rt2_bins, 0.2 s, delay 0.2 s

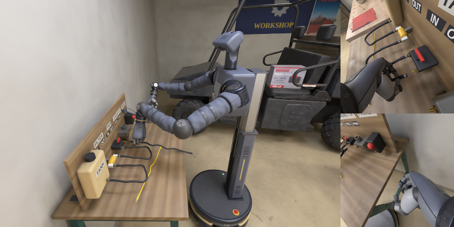R 567 -233 75, -47 60 -64, 88 24 -42, 10, tips 17 29 107, 17 65 108, 7 44 74, -10 40 66, -21 39 60. L 631 213 62, 26 -23 -94, 8 -96 26, 0, tips 18 -37 107, 19 -54 109, 7 -45 62, -11 -43 56, -22 -42 51. Base. Camera 375 1025 655, 4 -90 -44, -100 -3 -2

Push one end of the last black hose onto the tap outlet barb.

0 128 128 128 128 128 128 226 128 128 128 128 128 128 128 128 128 128 128 128 128 128 128 128 128 128 128 128 128 255 127 134 134 126 122 134 128 128 127 128 128 127 128 127 127 128 128 128
